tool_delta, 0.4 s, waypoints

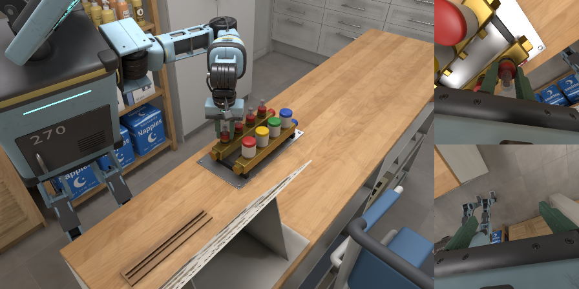R -647 419 370, 0 100 0, -80 0 -59, 110. L 4 667 825, 0 100 1, -99 0 13, 29. Base. Camera 763, -2 65 76, 100 3 0

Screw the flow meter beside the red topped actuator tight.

R500499500 L500500500500500602471 B500499500
